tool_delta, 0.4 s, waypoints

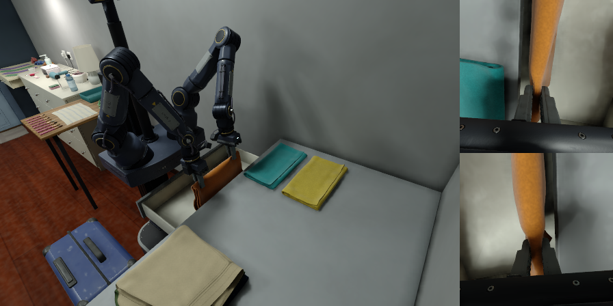R -178 695 767, 11 99 -10, 75 -15 -64, 14. L -41 679 926, 12 99 -10, -75 15 64, 10. Base. Camera 1600, -4 58 81, 100 8 0

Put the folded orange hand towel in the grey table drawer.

R500498538506500500496 L500503534494500500497 B500500500
